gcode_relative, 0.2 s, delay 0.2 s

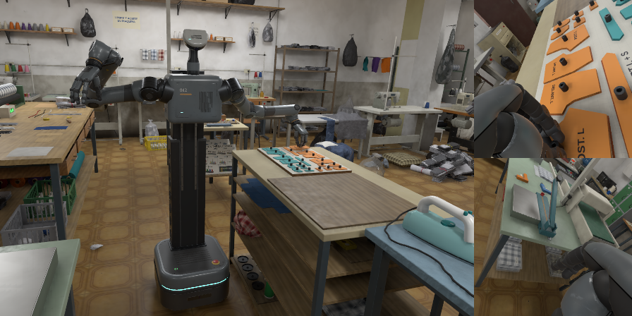R 331 -490 399, 0 0 -100, 82 -57 0, 96, tips 17 -13 122, 29 106 123, 6 107 125, -18 107 121. L -91 758 44, 3 0 -100, -92 -39 -2, 4, tips 16 -34 123, 24 -55 125, 6 -54 124, -14 -43 57. Base. Camera 1869 -411 583, -90 33 -28, 34 94 4

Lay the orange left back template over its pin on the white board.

T2 G91 G1 X0.0 Y-0.2 Z-1.6 A0.0 B0.0 C0.0 S0.0
